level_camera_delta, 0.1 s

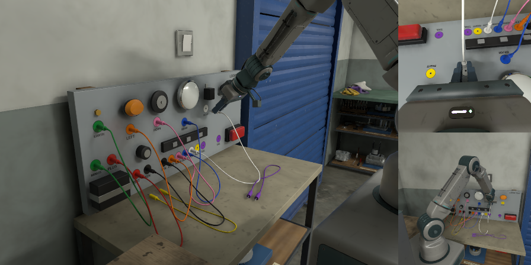R 66 223 1044, -56 71 43, -61 0 -79, 11. Base. Camera 453, 0 29 96, 100 0 0

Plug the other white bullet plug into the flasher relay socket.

R489493508500500500489 B500500500
